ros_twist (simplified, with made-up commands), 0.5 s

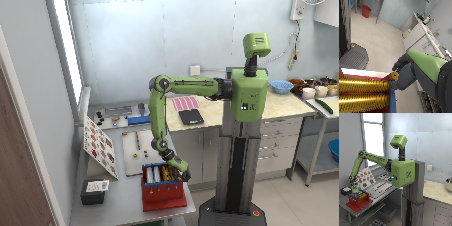R 409 -334 999, 2 -6 -100, 12 99 -6, 33, tips 16 23 124, 24 71 125, 7 71 125, -10 41 63. Base. Camera 1461 -191 1973, -86 -15 -49, -15 99 -3

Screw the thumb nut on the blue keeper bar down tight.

twist: {linear: {x: -0.030, y: 0.003, z: 0.005}, angular: {x: 0.13, y: 0.08, z: 0.90}}
gripper: {position: 0.050}
thumb: {thumb_x: -0.002, thumb_y: -0.016, thumb_z: 0.000}
index: {index_x: 0.000, index_y: 0.016, index_z: 0.000}
middle: {middle_x: 0.000, middle_y: 0.016, middle_z: 0.000}
ring: {ring_x: 0.000, ring_y: -0.002, ring_z: 0.002}
cmd_vel: {linear: {x: 0.000, y: 0.000}, angular: {z: 0.000}}
